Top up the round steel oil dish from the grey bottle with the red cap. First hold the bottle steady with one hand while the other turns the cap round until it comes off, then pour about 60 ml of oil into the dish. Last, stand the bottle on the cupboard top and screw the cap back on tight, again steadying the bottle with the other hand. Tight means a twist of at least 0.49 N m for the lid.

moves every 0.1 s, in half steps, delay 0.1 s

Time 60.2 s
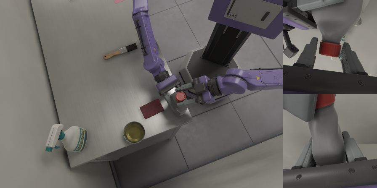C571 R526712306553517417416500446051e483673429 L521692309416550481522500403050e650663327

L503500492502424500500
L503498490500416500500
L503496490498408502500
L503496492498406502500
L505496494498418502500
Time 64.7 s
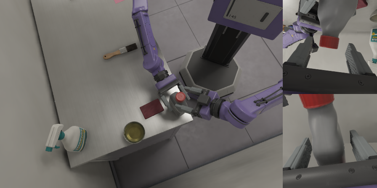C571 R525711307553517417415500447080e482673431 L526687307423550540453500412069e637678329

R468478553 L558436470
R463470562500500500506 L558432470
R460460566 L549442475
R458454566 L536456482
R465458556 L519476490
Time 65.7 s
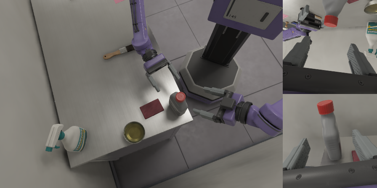C571 R513701326553517417416500446089e482670453 L538673301424550540453500412078e643671327

hold
hold
hold
hold
L502500502
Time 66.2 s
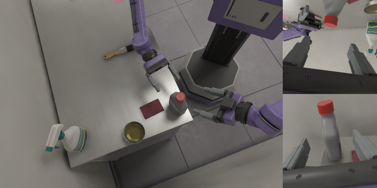C571 R513701326553517417416500446089e482670453 L538673301424550540453500412078e643671327

hold
hold
hold
hold
hold
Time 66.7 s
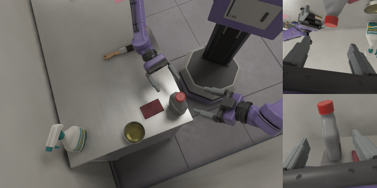C571 R513701326553517417416500446089e482670453 L538673301424550540453500412078e644671327

hold
hold
hold
hold
hold
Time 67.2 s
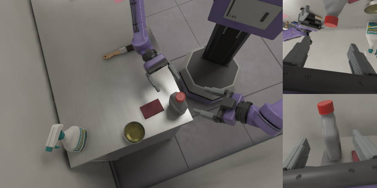C571 R513701326553517417416500446089e482670453 L538673301424550540453500412078e644671327

hold
hold
hold
hold
hold
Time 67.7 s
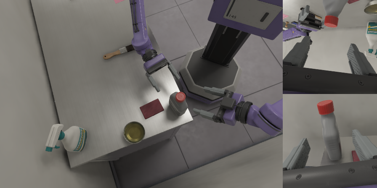C571 R513701326553517417416500446089e482670453 L538673301424550540453500412078e644671327

done
